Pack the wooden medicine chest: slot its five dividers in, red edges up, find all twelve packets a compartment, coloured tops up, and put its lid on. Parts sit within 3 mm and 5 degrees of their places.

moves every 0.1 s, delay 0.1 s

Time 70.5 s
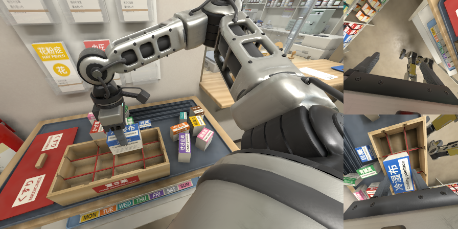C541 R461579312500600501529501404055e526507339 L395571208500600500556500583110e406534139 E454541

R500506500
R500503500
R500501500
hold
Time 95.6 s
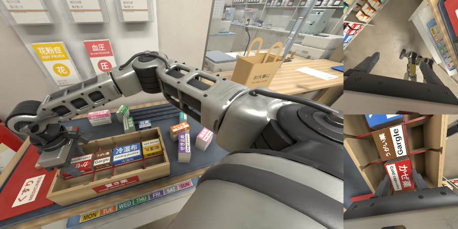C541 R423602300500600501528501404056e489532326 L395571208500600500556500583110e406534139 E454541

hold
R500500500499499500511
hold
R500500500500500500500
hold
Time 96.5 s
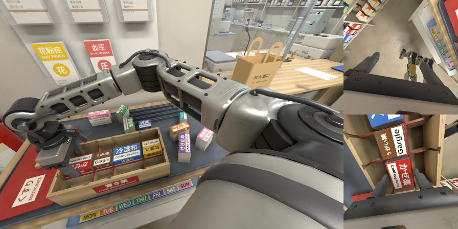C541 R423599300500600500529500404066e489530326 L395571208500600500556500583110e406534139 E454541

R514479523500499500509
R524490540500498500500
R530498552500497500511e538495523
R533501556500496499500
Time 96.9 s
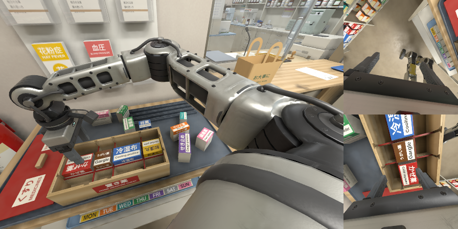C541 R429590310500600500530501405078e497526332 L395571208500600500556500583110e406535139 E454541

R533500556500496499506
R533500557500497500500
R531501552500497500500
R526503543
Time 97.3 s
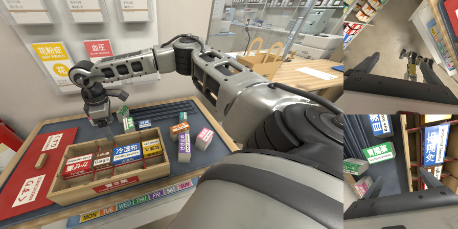C541 R443591335500600500535500406095e514526340 L395571208500600500556500583110e406535139 E454541

R517506529500499499500
R508509514
R502509503
R500506500
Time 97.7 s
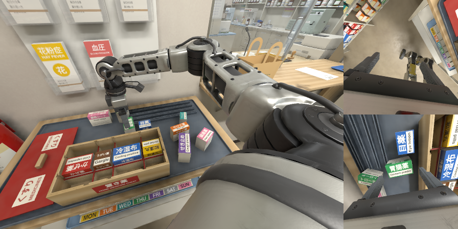C541 R451594348501600500537500407095e522528342 L395571208500600500556500583110e406535139 E454541

hold
R499501500
hold
hold
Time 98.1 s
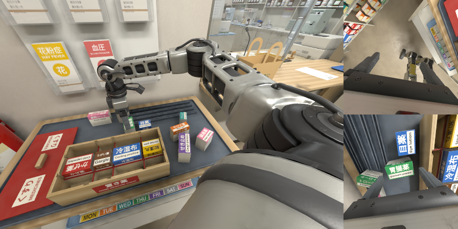C541 R451595348501600500537500407095e522528342 L395571208500600500556500583110e406534139 E454541

hold
R500505501500499501500
R500511502
R501515502
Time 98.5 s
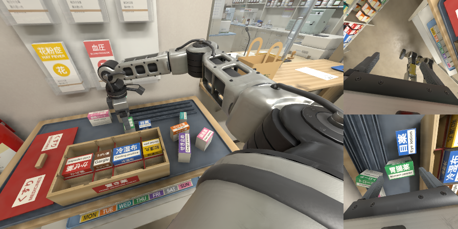C541 R451596349500600500538500407095e522529342 L395571208500600500556500583110e406534139 E454541

R500514501500500500493
R500510500
R500505499500500500493
hold
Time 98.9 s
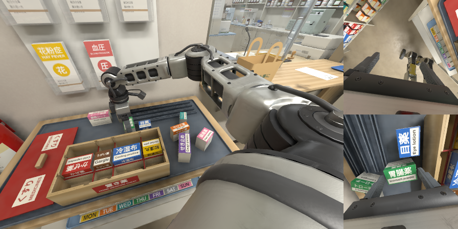C541 R451601349500600500538500407082e521531342 L395571208500600500556500583110e406534139 E454541

R500500500500500500496
hold
R500498500
R500489500
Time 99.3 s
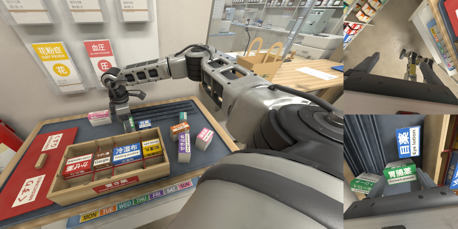C541 R451601349500600500538500408080e521532342 L395571208500600500556500583110e406534139 E454541

R500476500500500500497
R499460497
R496449491500497500500e500475498
R491452476500486500500e494475496
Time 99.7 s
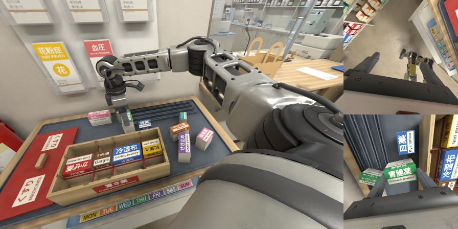C541 R450589348500600500538500408079e522528342 L395571208500600500556500583110e406534139 E454541

R485463461500475500500
R482480453500468500500
R482492452500465500500
R483499453500464499500
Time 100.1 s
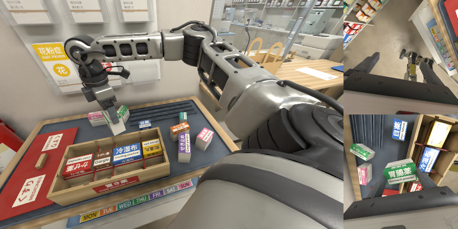C541 R443575329499600500575501434079e515520340 L395571208500600500556500583110e406535139 E454541

R482500455500463499500
R482500456500463500500
R483500455499464500500
R482500452499464500500
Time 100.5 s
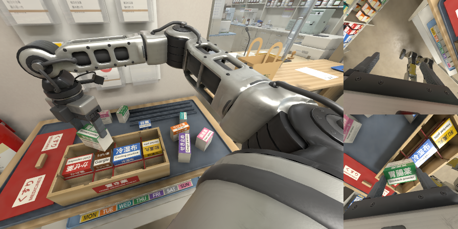C541 R437575311500600501597500477079e506520336 L395571208500600500556500583110e406535139 E454541

R481500449500466500500e468498480
R482502453500472500500e470498479
R485504462500480500500
R491508478499490500500
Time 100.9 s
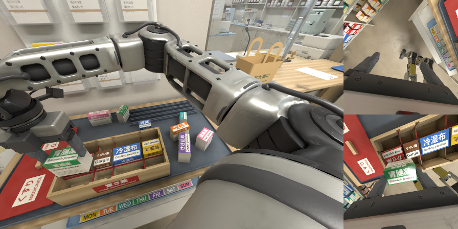C541 R429576291500600500597500523079e493519328 L395571208500600500556500583110e406534139 E454541

R497509492
R500507499500500500500
R500504500
hold
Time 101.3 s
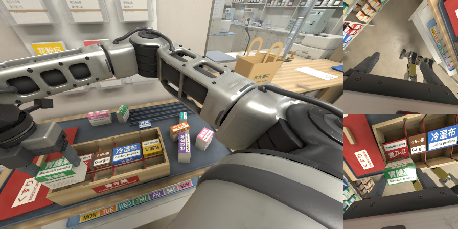C541 R428579287500600500596500529079e489521325 L395571208500600500556500583110e406534139 E454541

hold
hold
R500505499500500501500
R500511497
R499518497
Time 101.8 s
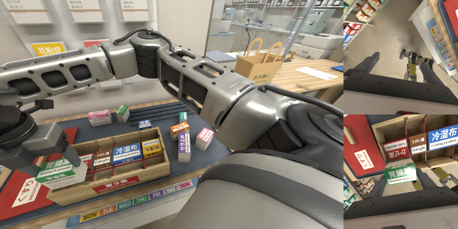C541 R428581286500600500596500528079e488522325 L395571208500600500556500583110e406534139 E454541

R499522498
R499526499501500500500
R500526500
R500520500
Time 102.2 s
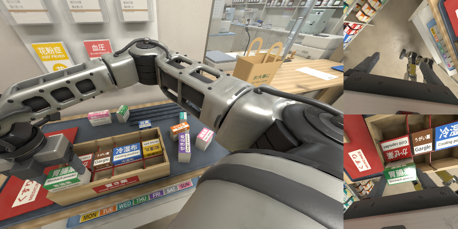C541 R427589286499600501596500529079e487526325 L395571208500600500556500583110e406534139 E454541

R500512501
R500506501
hold
hold
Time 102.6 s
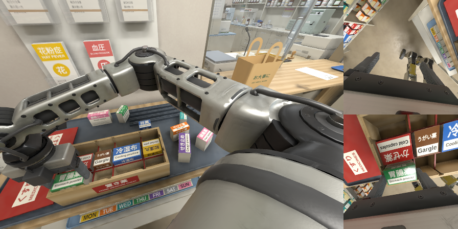C541 R427595286499600501596500529079e487529325 L395571208500600500556500583110e406534139 E454541

R501501500500500500511
hold
R500501500
hold
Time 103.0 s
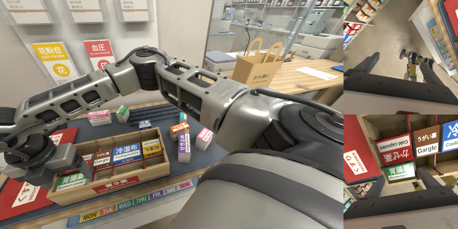C541 R427595286499600501596501529090e487529325 L395571208500600500556500583110e406534139 E454541

R500497502
R500489505
R501486517501501500491
R503490535501503500500
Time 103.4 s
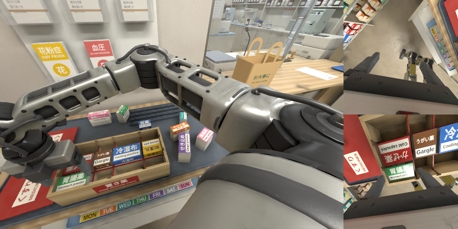C541 R427592288499600501596501528088e488528325 L395571208500600500556500583110e406534139 E454541

R505496550502506500491
R506499558503508500500
R506500561504508500490
R506500563505509500500
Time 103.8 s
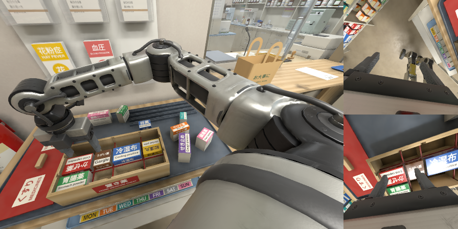C541 R430591313499600505598500518062e498527333 L395571208500600500556500583110e406535139 E454541

R506500563506510500490
R506499563505511500500
R506499563505511501495
R507500563505510501500
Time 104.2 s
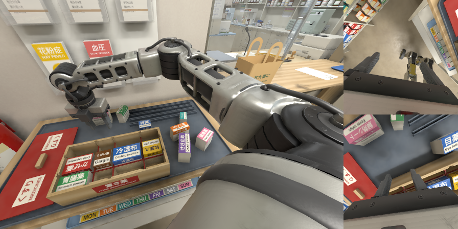C541 R432591337500599512600499504047e503527335 L395571208500600500556500583110e406535139 E454541

R506500562505509500500
R505500562505508500500
R505501554504506500500
R504504541502504500500
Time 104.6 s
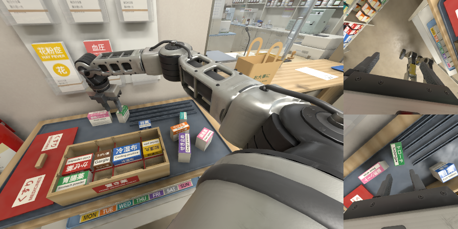C541 R435591364502598518600500491047e503529336 L395571208500600500556500583110e406535139 E454541

R502507525501503500500
R500508511
R499508503
R499505500
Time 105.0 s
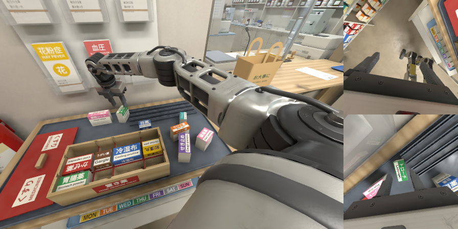C541 R436594374503598519599500487047e500532334 L395571208500600500556500583110e406534139 E454541

R499502499
hold
hold
hold
R501506501
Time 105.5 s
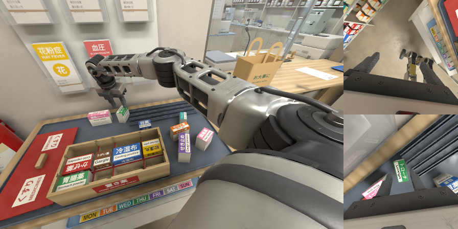C541 R435595374503598520599500487047e500532334 L395571208500600500556500583110e406534139 E454541

R501511502501499501500
R501515502
R500515500500500500493
R500511500
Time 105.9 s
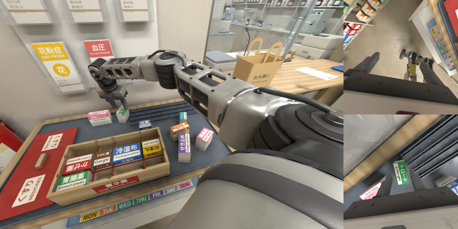C541 R436599374502598520599501488047e500534334 L395571208500600500556500583110e406534139 E454541

R499505500
R500501500500500500493
hold
R500500500500500500496
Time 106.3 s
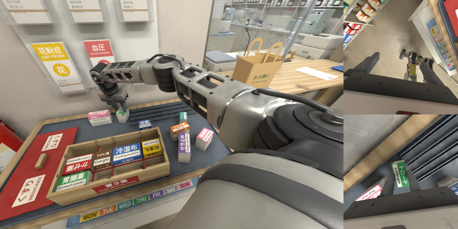C541 R436602374502598520599500488033e499536334 L395571208500600500556500583110e406534139 E454541

R500498500
R500489500
R500477499
R502460497500501500496
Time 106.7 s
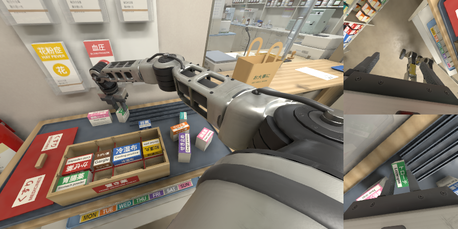C541 R436600374502598520599500488032e500535334 L395571208500600500556500583110e406534139 E454541

R507449493500503500500
R519452481500512500500e525469510
R530463469500523500500e534471511
R538479462500531500500
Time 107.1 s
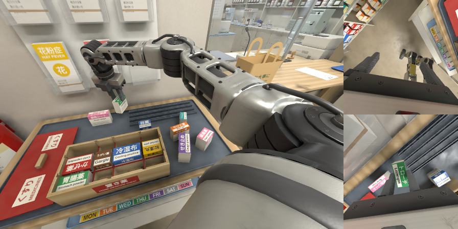C541 R439581370503598520598501480031e506524337 L395571208500600500556500583110e406535139 E454541

R541493458499535499500
R540500457499537499500
R539500458499538500500
R540500456499537500500
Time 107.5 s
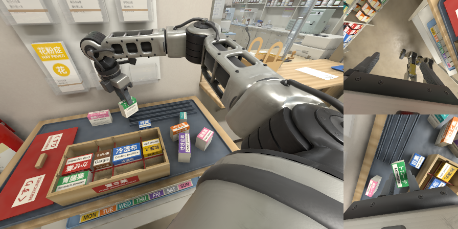C541 R456575353512598516577501436031e521518341 L395571208500600500556500583110e406534139 E454541

R541501455499535500500
R537503459499528499500e526498502
R530505467499520499500
R517509480499511499500
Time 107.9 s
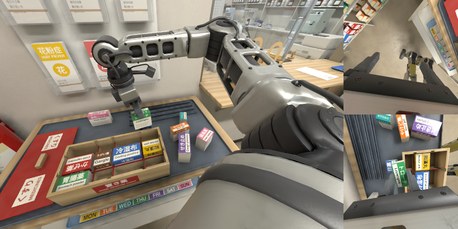C541 R473575335518598508538501407031e534518343 L395571208500600500556500583110e406535139 E454541

R506511492
R501508499500501500500
R500504500
R500502500
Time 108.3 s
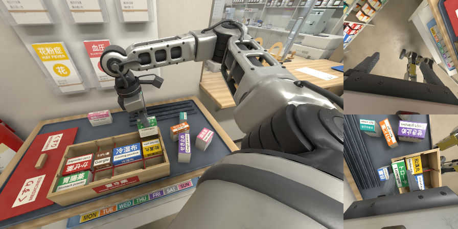C541 R478579329519598506528500404031e537519343 L395571208500600500556500583110e406535139 E454541

hold
hold
hold
R499505500
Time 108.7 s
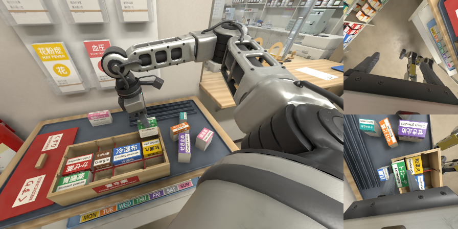C541 R477580330519598506528500404031e537519343 L395571208500600500556500583110e406535139 E454541

R499511500499499500500
R500517501
R501521502
R501525502
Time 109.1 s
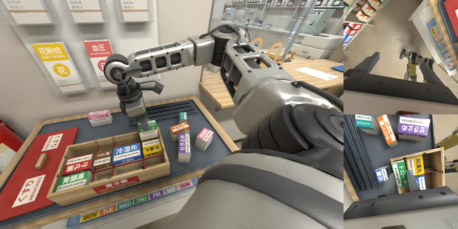C541 R477585330519598505529499404031e536521343 L395571208500600500556500583110e406535139 E454541

R500525501
R500519500
R500512499
hold
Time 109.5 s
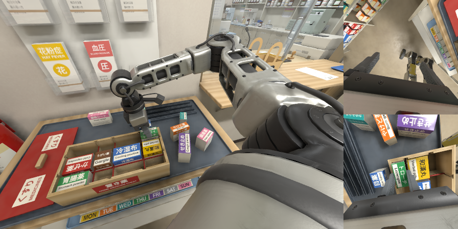C541 R478594330519598505529499404031e536525344 L395571208500600500556500583110e406535139 E454541

hold
R500501500
hold
R500501500500500500511
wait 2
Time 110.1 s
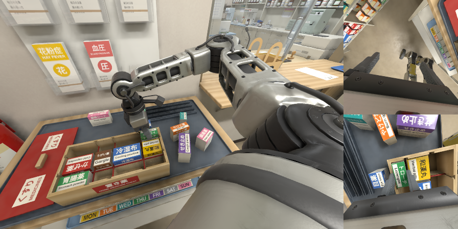C541 R477595330519598506529500404033e535526344 L395571208500600500556500583110e406535139 E454541

hold
R500499501
R503493503
R508486507500502501506
R521488518500505503500
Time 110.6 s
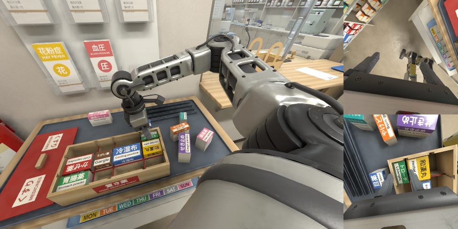C541 R478594330519598506529500404042e536526344 L395571208500600500556500583110e406535139 E454541

R534495529499508504510e547499495
R543499537499511506500
R545500540499514508503
R546500541499515509500
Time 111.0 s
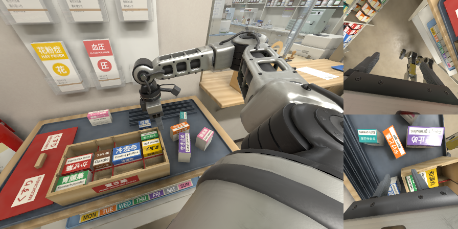C541 R493590344512599502515500401060e562526340 L395570208500600500556500583110e406534139 E454541

R545501540499514508500
R539503534500510506500
R529505526500506503500
R516507515500503501500
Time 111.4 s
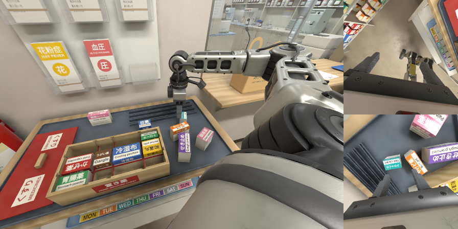C541 R510591358501600500498500400060e576530333 L395570208500600500556500583110e406534139 E454541

R505509505
R501507500
R500504500
hold
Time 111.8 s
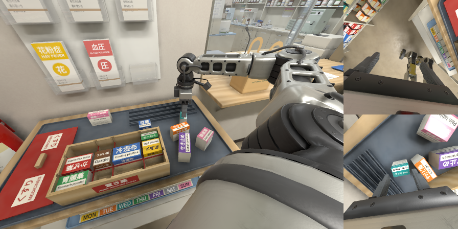C541 R514594362500600500496500400060e579531332 L395570208500600500556500583110e406534139 E454541

hold
hold
R500507500501501501500
R500515500501502501500
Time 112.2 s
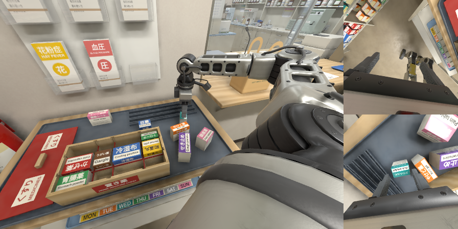C541 R514595362500600500495500400060e579531332 L395570208500600500556500583110e406534139 E454541

R500520500
R500519500
R500513500
R500506500500500500493
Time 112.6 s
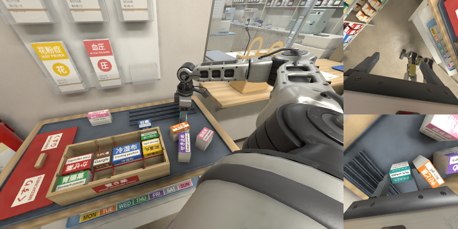C541 R514602362500600500494500400060e578532332 L395570208500600500556500583110e406534139 E454541

hold
hold
R500500500500500500495
hold
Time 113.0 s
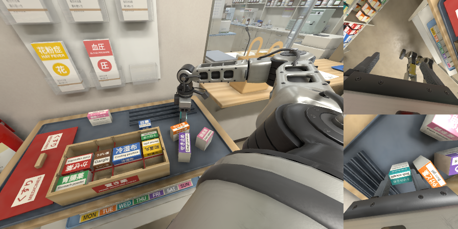C541 R514603362500600500494500400052e578532332 L395570208500600500556500583110e406534139 E454541

hold
R500499500
R500490500
R499477500
R497461498e502493498
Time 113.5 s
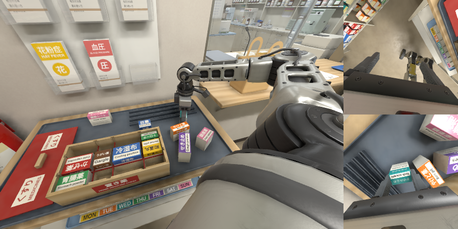C541 R514600362500600500494500400051e578532332 L395570208500600500556500583110e406534139 E454541

R492451495500497500500e497491501
R479453488500488500500e487488507
R465462480500478499500
R456477475500471499500
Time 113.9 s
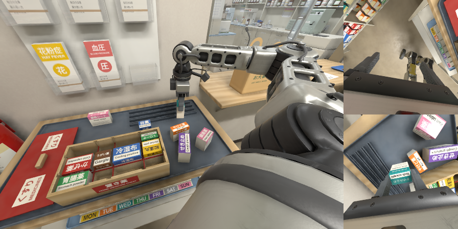C541 R505580357500600501511501401051e574528334 L395571208500600500556500583110e406535139 E454541

R452491472500467500500
R453499473499465500500
R456500474499464500500
R458500476500464501500e462490509
